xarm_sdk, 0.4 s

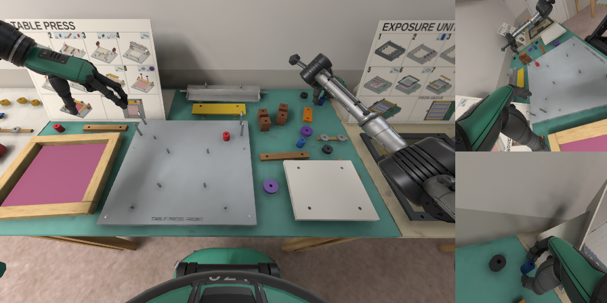R 682 -364 27, 12 -21 -97, 48 -84 24, 34, tips 15 22 124, 23 71 125, 7 72 126, -10 40 66, -21 39 60. L 480 328 158, 0 0 -100, -26 97 0, 96, tips 15 12 123, 24 -105 124, 6 -106 125, -10 -40 66, -21 -39 60. Base. Head 0 46. Camera 144 0 440, 57 0 -82, 0 -100 0
right.set_servo_cartesian([682.0, -363.7, 26.8, 166.0, 0.1, 29.8])
right.set_gripper_position(302)
right.move_thumb(15.0, 22.3, 124.2)
right.move_index(23.4, 71.1, 125.4)
right.move_middle(6.6, 71.7, 125.6)
right.move_ring(-9.9, 40.3, 66.1)
right.move_little(-21.4, 38.6, 60.0)
left.set_servo_cartesian([480.1, 328.0, 158.0, -180.0, 0.2, -165.1])
left.set_gripper_position(850)
left.move_thumb(15.1, 12.3, 123.0)
left.move_index(23.9, -105.4, 124.4)
left.move_middle(5.9, -106.2, 125.3)
left.move_ring(-10.2, -40.1, 65.9)
left.move_little(-21.4, -39.3, 59.6)
base.move(0.0, 0.0, 0.0)
head.move(0.1, 46.3)

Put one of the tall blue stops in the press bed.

right.set_servo_cartesian([681.7, -363.8, 27.0, 166.0, 0.0, 29.9])
right.set_gripper_position(150)
right.move_thumb(15.0, 33.3, 124.2)
right.move_index(23.4, 60.1, 125.4)
right.move_middle(6.6, 59.7, 125.6)
right.move_ring(-10.0, 40.3, 65.8)
right.move_little(-21.2, 38.6, 60.1)
left.set_servo_cartesian([479.9, 328.0, 158.2, -180.0, 0.2, -165.1])
left.move_thumb(15.1, 12.0, 123.1)
left.move_index(23.1, -105.7, 124.2)
left.move_middle(6.0, -106.2, 125.3)
left.move_ring(-10.5, -41.0, 66.5)
left.move_little(-20.7, -38.8, 60.3)
base.move(-0.1, 0.0, 0.0)
